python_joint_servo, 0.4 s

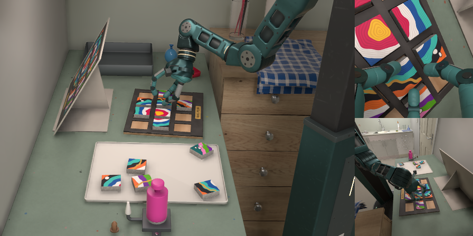R joints -13 19 79 32 -113 19, 480 198 48, 30 40 -87, 95 -15 26, 42, tips 0 -30 152, 22 13 150, -28 16 153. Torso joints 780. Base. Camera -825 1038 850, 71 -50 -50, -55 -83 5
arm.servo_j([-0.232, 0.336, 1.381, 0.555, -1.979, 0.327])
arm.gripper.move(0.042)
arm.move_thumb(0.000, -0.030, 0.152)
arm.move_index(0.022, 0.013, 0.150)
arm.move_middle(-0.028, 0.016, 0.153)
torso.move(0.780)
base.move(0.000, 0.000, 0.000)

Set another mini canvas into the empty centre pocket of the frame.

arm.servo_j([-0.231, 0.340, 1.361, 0.554, -1.969, 0.321])
arm.gripper.move(0.027)
arm.move_thumb(0.000, -0.027, 0.151)
arm.move_index(0.024, 0.014, 0.151)
arm.move_middle(-0.023, 0.013, 0.151)
